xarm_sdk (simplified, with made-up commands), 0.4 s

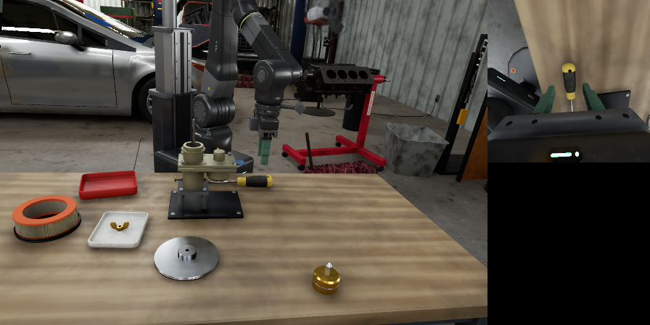R 369 -117 94, 0 0 -100, 69 -72 0, 52. Base. Camera 863 -846 439, -56 73 -39, 77 63 7
arm.set_servo_cartesian([368.8, -116.6, 94.2, 179.9, 0.2, 44.0])
arm.set_gripper_position(399)
base.move(0.0, 0.0, 0.0)

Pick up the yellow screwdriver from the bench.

arm.set_servo_cartesian([369.0, -117.8, 67.4, 180.4, -0.1, 43.5])
base.move(0.1, 0.1, 0.0)
